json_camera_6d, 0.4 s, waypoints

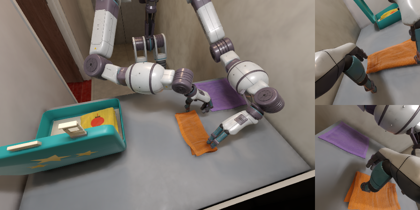R 211 22 796, -4 65 76, 100 -5 9, 64, tips 21 16 153, 30 100 154, 6 101 154. L 300 152 688, -15 67 73, 83 -31 46, 110, tips 21 7 154, 30 -124 155, 5 -123 155. Base. Camera 690, 2 -65 -76
{"right": {"position": [0.211, 0.022, 0.796], "rotation": [-0.090, -0.762, 0.641, 0.995, -0.046, 0.085], "gripper": 0.064, "thumb": [0.021, 0.016, 0.153], "index": [0.030, 0.100, 0.154], "middle": [0.006, 0.101, 0.154]}, "left": {"position": [0.300, 0.152, 0.688], "rotation": [-0.531, -0.674, 0.514, 0.834, -0.308, 0.458], "gripper": 0.110, "thumb": [0.021, 0.007, 0.154], "index": [0.030, -0.124, 0.155], "middle": [0.005, -0.123, 0.155]}, "base": [0.000, 0.000, 0.000]}

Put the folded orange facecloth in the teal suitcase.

{"right": {"position": [0.190, 0.031, 0.778], "rotation": [0.135, -0.758, 0.639, 0.991, 0.114, -0.075], "gripper": 0.064, "thumb": [0.021, 0.015, 0.153], "index": [0.030, 0.100, 0.154], "middle": [0.006, 0.100, 0.154]}, "left": {"position": [0.321, 0.114, 0.698], "rotation": [-0.831, -0.455, 0.320, 0.550, -0.588, 0.593], "gripper": 0.110, "thumb": [0.021, 0.006, 0.154], "index": [0.030, -0.124, 0.155], "middle": [0.005, -0.123, 0.155]}, "base": [0.000, 0.000, 0.000]}
